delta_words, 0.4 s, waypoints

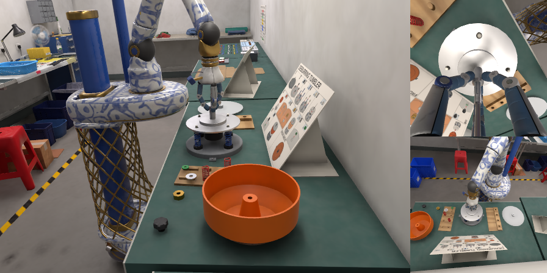R 5 348 1053, -1 100 0, -23 0 97, 17, tips 0 -17 147, 13 8 147, -15 9 147. Base. Camera 506, -2 40 91, 100 6 0

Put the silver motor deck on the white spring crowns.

R up 12 tipaway 0 open 13t500492499i508505499m493504499 B500500500
